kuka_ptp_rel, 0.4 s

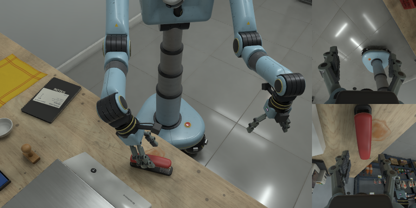R joints 60 4 45 29 -94 114, 689 -183 88, 18 44 -88, -92 38 1, 66. L joints 51 0 61 0 -111 0, 615 242 51, 0 0 -100, 0 -100 0, 104. Torso joints 493. Camera 1126 -226 854, -64 8 -76, 12 99 0

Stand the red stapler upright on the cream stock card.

R: PTP_REL {A1 -0.57, A2 -0.08, A3 -1.30, A4 -0.06, A5 1.68, A6 -0.83}
